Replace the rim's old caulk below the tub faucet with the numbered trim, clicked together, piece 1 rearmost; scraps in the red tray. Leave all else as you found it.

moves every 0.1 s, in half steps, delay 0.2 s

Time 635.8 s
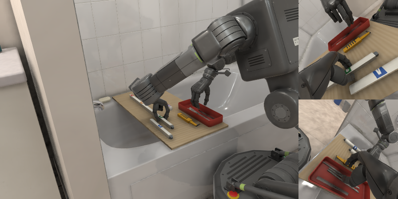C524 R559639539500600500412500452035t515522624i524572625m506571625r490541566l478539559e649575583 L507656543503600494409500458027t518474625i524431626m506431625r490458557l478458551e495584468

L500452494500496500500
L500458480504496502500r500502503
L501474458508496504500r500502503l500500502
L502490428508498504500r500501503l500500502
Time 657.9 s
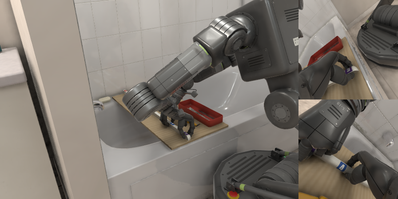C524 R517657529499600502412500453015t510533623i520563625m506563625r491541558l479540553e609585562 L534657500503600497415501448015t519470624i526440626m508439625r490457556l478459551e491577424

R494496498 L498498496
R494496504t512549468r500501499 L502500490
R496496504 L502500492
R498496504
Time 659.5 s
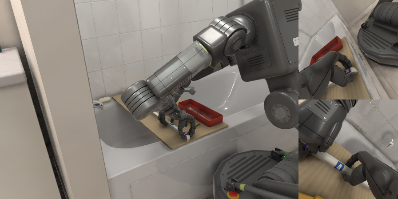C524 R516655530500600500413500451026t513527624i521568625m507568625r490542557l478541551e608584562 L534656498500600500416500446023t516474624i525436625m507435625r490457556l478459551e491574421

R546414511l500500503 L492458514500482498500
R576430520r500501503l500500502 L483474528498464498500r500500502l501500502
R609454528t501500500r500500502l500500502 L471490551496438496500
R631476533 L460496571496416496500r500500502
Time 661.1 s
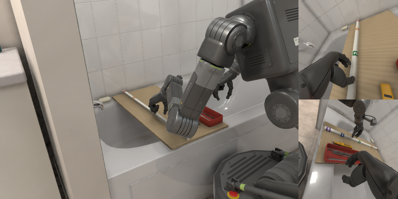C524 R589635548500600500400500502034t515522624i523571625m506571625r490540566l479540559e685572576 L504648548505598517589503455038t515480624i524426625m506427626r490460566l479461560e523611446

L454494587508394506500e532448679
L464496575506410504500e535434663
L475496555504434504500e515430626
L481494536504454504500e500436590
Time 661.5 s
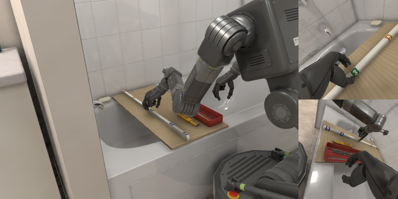C524 R590635548500600500400500503034t515522624i523571625m506571625r490540566l479540559e687572575 L496648564492598520598504518038t515480624i524426625m506427626r490460566l479461560e532607479

L490496516502476502500e495460548
L496496506502490500500
hold
hold
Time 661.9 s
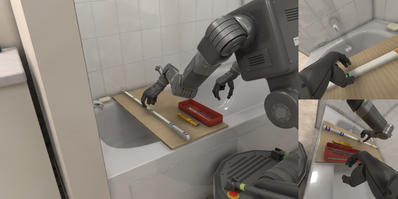C524 R590635548500600500400500502034t515522624i523571625m506571625r490540566l479540559e687572575 L491648572483597518586505550038t515480624i524426625m506427626r490460566l479461560e533596497

L500498498500500500500
hold
hold
R498498498
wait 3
L500504498
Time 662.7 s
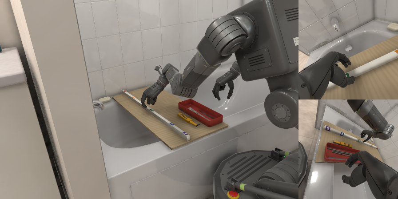C524 R590635548500600500400500502034t515522624i523571625m506571625r490540566l479540559e686572575 L491648572483597518586505551038t515480624i524426625m506427626r490460566l479461560e533596498

L500514500t500497500i500502500m500504500e494494504
L498530500t500495500i500505500m500506500e492490508
L498540500500502500500t500495500m500506500e492486510
L498538498t499495500i500505500m500506500e496488510
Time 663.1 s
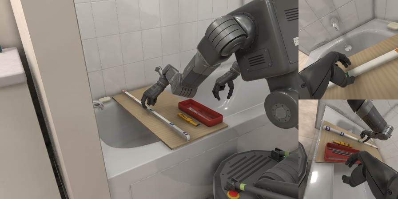C524 R590635548500600500400500502034t515522624i523571625m506571625r490540566l479540559e686572575 L491649573483597518586505551035t516478624i524427625m506429626r490460566l479461560e533596498

L498526498t499496500i500505500m500506500e498490508
Lt500496500i500505500m500506499
Lt500495500i500505500m500506499
Lt501500500i500505500m500506500
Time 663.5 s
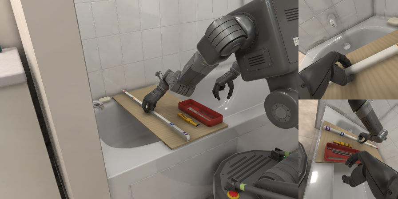C524 R590635548500600500400500502034t515522624i523571625m506571625r490540566l479540559e686572575 L491656573483597518586506550022t515473625i524434625m506436626r490460566l479461560e532594500

Lt500501500i500505500m500501500
Li500505500
Lt500492498i499502499m500503498
Lt501482495i498505498m500508497r500500498l500500498
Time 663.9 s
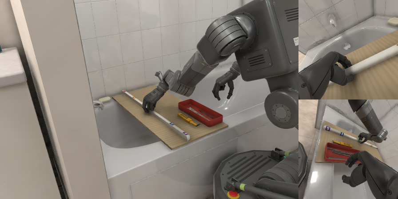C524 R590635548500600500400500502034t515522624i523571625m506571625r490540566l479540559e686572575 L491656573483597518586506550020t515474625i524439626m506439626r490460566l479461560e532593500

Lt503473491i498510496m499512495r500500497l501500497
Lt503473490i498512495m499514494
Lt503474491r500500497l501499497
L502500498r500500497
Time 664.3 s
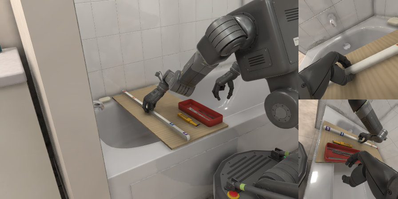C524 R590635548500600500400500502034t515522624i523571625m506571625r490540566l479540559e686572575 L491656573483597518586506550016t515471624i524439625m506439625r490460564l479461557e532594500

Li498512496l500500498
Lr500500497l500500498
hold
Lr500499497l500499498
L502494498e492494502
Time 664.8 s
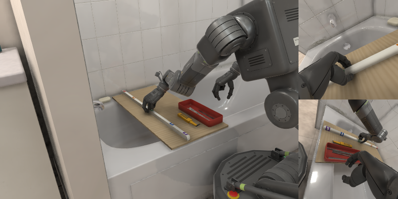C524 R590635548500600500400500502034t515522624i523571625m506571625r490540566l479540559e686572575 L491656573483597518586506550016t515471624i524439625m506439625r490460559l479460554e532593500

L502484498e486494498
L502470496r499499499l500499498e482496494
L502456496t502477492i498511496m500512495r499499499
L500456486t502482494i499509497m500509496
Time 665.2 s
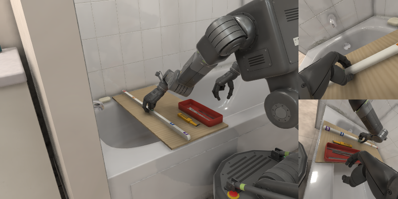C524 R590635548500600500400500502034t515522624i523571625m506571625r490540566l479540559e686572575 L491655573483597518586506550016t515471624i524439625m506439625r491459557l479459552e530593500

L499466470t501481494m500510496r500499499
L491480450t502478493i498510496m499511495
L482490428t502475491i498511496m499513494r500499499
L468496407t503474491i498512496
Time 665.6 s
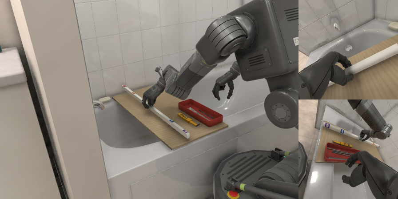C524 R590635548500600500400500502034t515522624i523571625m506571625r490540566l479540559e686572575 L491648569483597518586505550016t515471624i524439625m507439626r490458556l478458551e527595496

L454498389
L440498383
L428498382
L418498390
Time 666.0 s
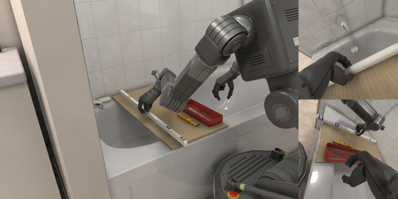C524 R590635548500600500400500502034t515522624i523571625m506571625r490540566l479540559e686572575 L484648552483597518586505550016t515471624i524440625m507439625r490457556l478458551e520601479

L412498402
L406496416
L400498426500498500500e457476441
L395498434e459470453
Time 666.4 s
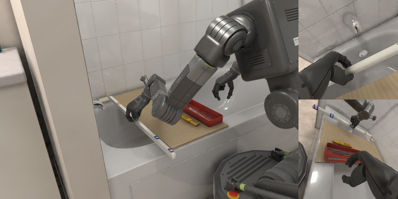C524 R590635548500600500400500502034t515522624i523571625m506571625r490540566l479540559e686572575 L469648532483597518587505550016t515471624i524440625m507440625r490457556l478458551e511603459

L391496438e461468461
L393494440e469470467
L395496440e471472473
L403496444e474474481
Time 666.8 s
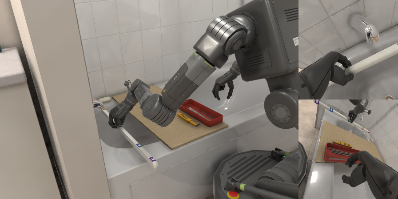C524 R590635548500600500400500502034t515522624i523571625m506571625r490540566l479540559e686572575 L449648519483597518586505551016t515471624i524440625m507440625r490457556l478458551e504598449

L411496450e476476487
L429502458
L449514469
L468526479500500500500
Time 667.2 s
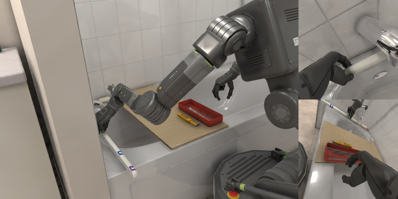C524 R590635548500600500400500502034t515522624i523571625m506571625r490540566l479540559e686572575 L430648510484597518586505551016t515471624i524440625m507440625r490457556l478458551e499592444

L484538490
L496542498
L500538500
L502526500t501487496i499506498m499507497
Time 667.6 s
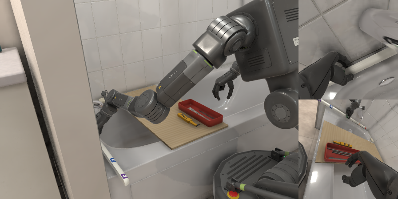C524 R590635548500600500400500502034t515522624i523571625m506571625r490540566l479540559e686572575 L424653506484597518586505550016t515471624i524440625m507440625r490457556l478458551e498592445

L502512498t500499500i500501500m500501500
Lt500501500i500499500m500499500
Lt500501500i500498500m500498500
L502500498t500501500i500497500m500497500
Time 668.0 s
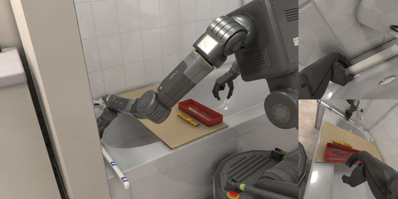C524 R590635548500600500400500502034t515522624i523571625m506571625r490540566l479540559e686572575 L424659506484597518586505550018t515473625i524439625m507439626r490457556l478458551e499593447

L504498494t500502500i500497500m500497500
L515498476t500506500i500494500m500491500r500501504l500501503
L527498451m500491500
L542496423m500495500r500502507l501502506e506494406
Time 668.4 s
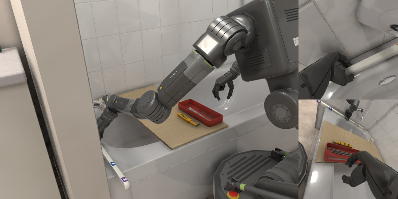C524 R590635548500600500400500502034t515522624i523571625m506571625r490540566l479540559e686572575 L425659506484597518586505550023t515474625i524436625m507436625r490457556l478458551e499593447

L550496403l500501503e508484388
L548496405r500500503e508476394
L538496425r500500502l500500502
L523496452t499500500m499497501r500500502
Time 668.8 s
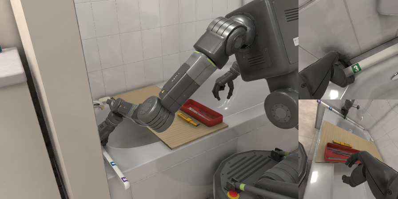C524 R590635548500600500400500502034t515522624i523571625m506571625r490540566l479540559e686572575 L431659494483597518586505550032t515479625i524431625m507431625r490459562l478460556e501593432

Lt500498500r500500502
Lt500497500r500500502l501500502
Lt500497500
hold
